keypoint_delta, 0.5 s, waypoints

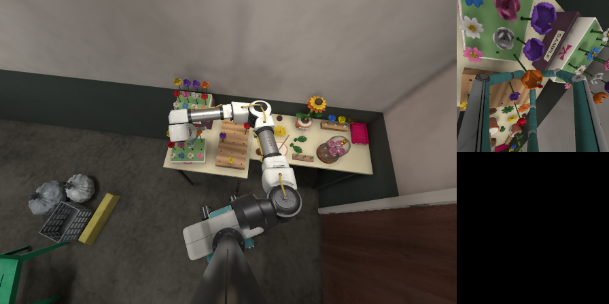R -181 963 505, 13 86 49, 21 -51 83, 44, tips 0 -28 199, 24 14 199, -26 15 199. Base. Camera 1178, 0 93 36, 100 0 0

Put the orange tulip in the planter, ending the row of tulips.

R500528500504492513497507489t500510498i486492496m515489495 B500500500
